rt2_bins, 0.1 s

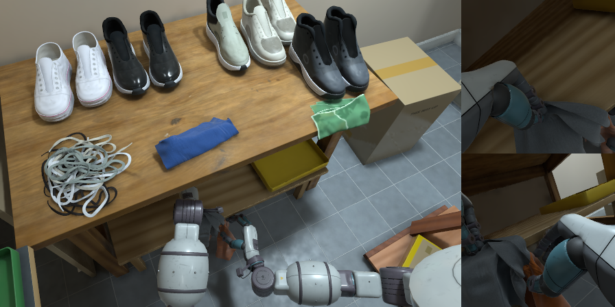R 745 145 302, 78 42 -47, 59 -73 33, 40, tips 21 28 153, 30 88 154, 6 88 154. L 833 245 381, -6 1 -100, -98 18 6, 0, tips 19 -52 153, 31 -60 154, 6 -61 154. Base. Camera 342 345 1495, 50 -25 -83, -43 -90 1

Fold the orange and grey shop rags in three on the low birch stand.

0 128 128 128 128 128 128 169 128 128 128 128 128 128 128 128 128 128 128 128 128 128 128 255 128 128 128 128 128 128 128 128 128 128 128 128
